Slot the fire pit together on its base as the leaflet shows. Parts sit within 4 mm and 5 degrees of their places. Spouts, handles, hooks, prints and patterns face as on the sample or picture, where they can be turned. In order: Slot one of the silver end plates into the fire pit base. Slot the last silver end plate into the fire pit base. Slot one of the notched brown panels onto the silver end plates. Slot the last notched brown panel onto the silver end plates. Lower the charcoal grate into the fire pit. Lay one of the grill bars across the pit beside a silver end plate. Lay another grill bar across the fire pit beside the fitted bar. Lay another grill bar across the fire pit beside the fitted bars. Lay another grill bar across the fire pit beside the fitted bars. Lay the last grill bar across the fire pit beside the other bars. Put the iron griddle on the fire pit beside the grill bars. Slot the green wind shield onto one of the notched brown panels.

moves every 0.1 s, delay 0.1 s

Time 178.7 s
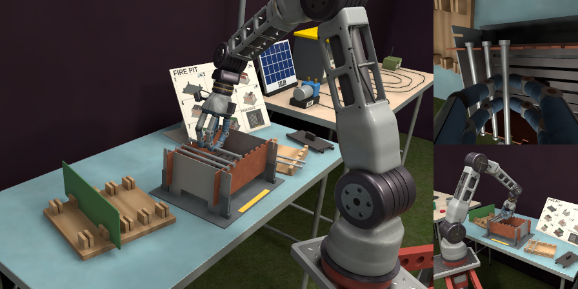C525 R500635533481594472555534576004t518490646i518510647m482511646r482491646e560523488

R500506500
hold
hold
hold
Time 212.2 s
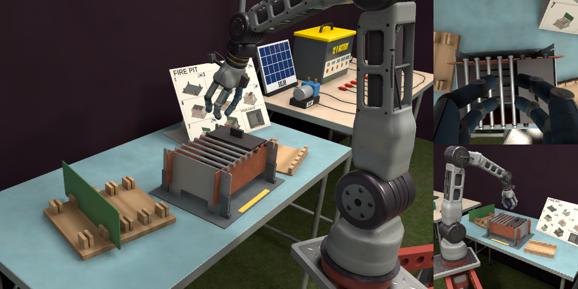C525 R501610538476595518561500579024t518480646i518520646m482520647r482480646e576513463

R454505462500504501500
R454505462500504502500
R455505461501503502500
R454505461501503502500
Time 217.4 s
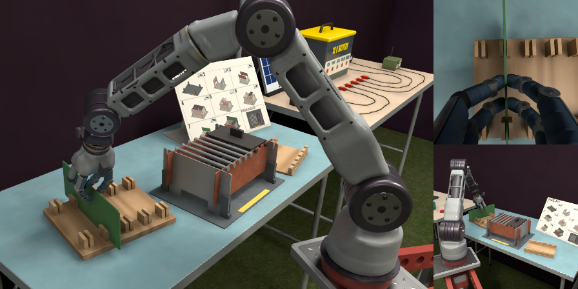C525 R429644481476593528575500566000t518495645i518507646m482507646r482494646e524534456

R501460501500499500500
R507453508500494500500
R514456517500489500500
R520462525500484500500
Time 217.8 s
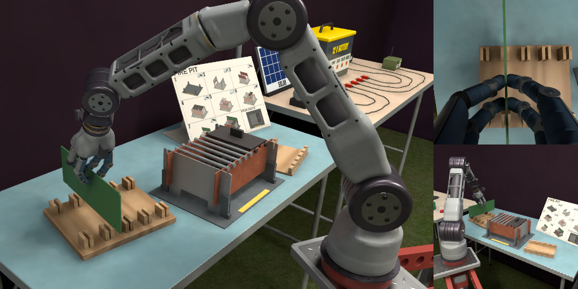C525 R430629483474593526571500570000t518495645i518507646m482506646r482494646e532528457

R523470528501481500500
R524474530501479500500
R524475530500479500500
R524476530500480500500
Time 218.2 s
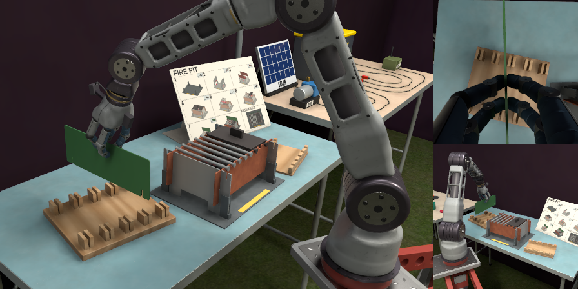C525 R439618494468593519551500586000t518495645i518507646m482506646r482494646e545522462

R524477530500480500500
R524478530500479500500
R524480531500479500500
R524482531501479500500
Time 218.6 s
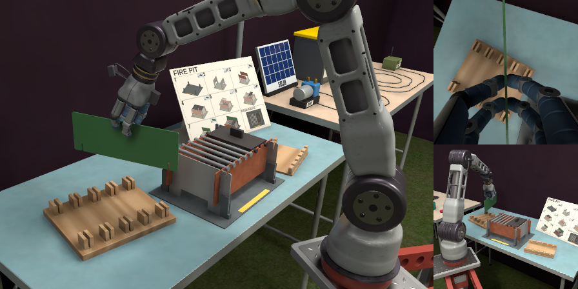C525 R449610505464593509524500597000t518495645i518507646m482506646r482494646e554518466

R524485530501479500500
R523488530500479500500
R523489530500480500500
R523491531500480500500
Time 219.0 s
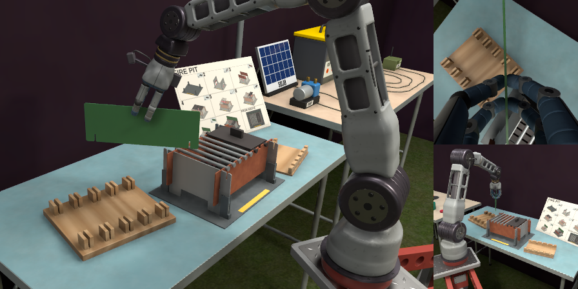C525 R459605517462593498496500600000t518495645i518507646m482506646r482494646e559518470

R524493530501479500500
R524497531500479500500
R523498530500479500500
R523501530500480500500
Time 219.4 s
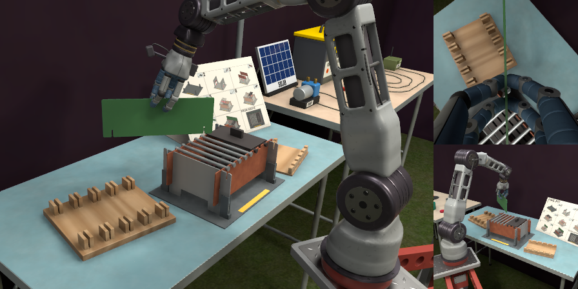C525 R469603528464592487468501595000t518495645i518507646m482506646r482494646e559519477

R523502530501480500500
R523503531501480499500
R523504531500479499500
R523505530500479500500
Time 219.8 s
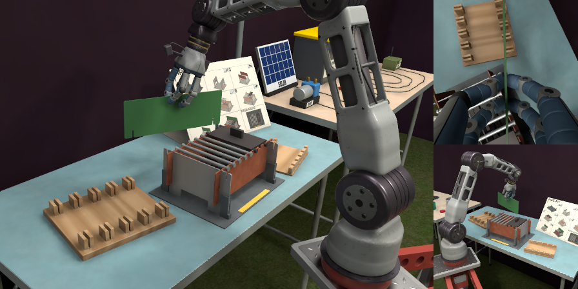C525 R478605540469593478442500582000t518495645i518507646m482506646r482494646e558523487

R522505529500480500500
R520505527500482500500
R518506523500484499500
R512507515500489500500
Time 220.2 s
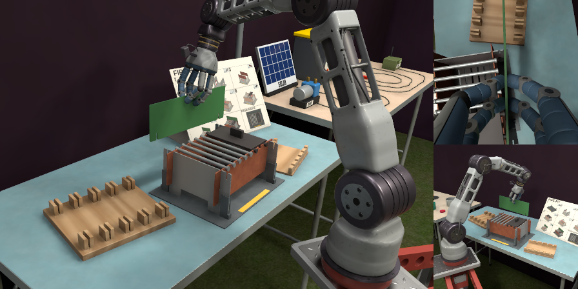C525 R487608551476592470423500563000t518495645i518507646m482506646r482494646e556528496

R506507508500495500500
R502504503
hold
hold
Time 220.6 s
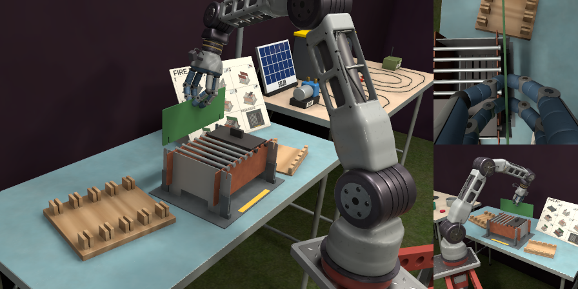C525 R490611554478592468418501557000t518495645i518507646m482506646r482494646e556529498

hold
R500500500
R500503499501500500500
R500506499
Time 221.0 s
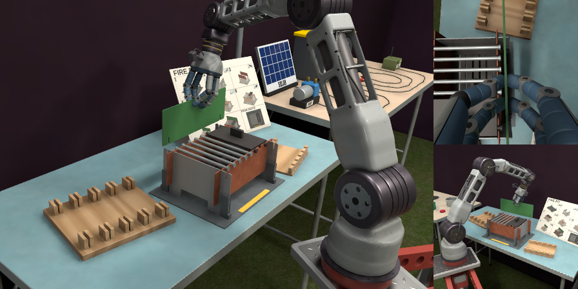C525 R490611554478592469418501558000t518495645i518507646m482506646r482494646e556529498

R500506500
R500508501
R500509500500500501500
R500510500
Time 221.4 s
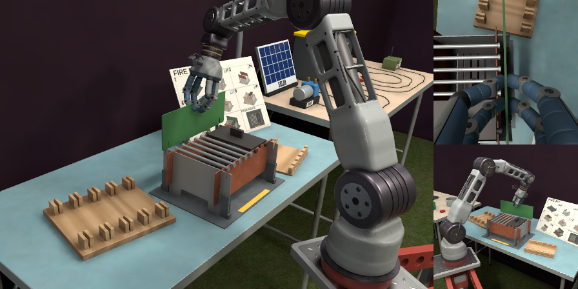C525 R490615554479593469418500558000t518495645i518507646m482506646r482494646e555530499

R501510500
R500510500
R500508501
hold
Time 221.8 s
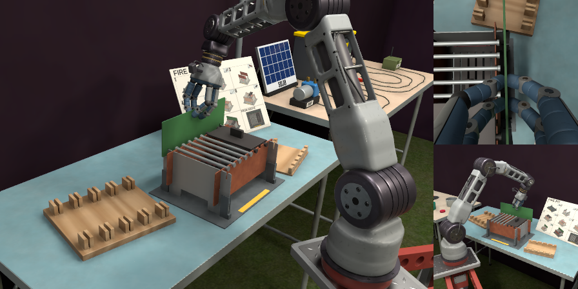C525 R490620553478593469418499558000t518495645i518507646m482506646r482494646e555530500

R501500501
hold
hold
R500500501
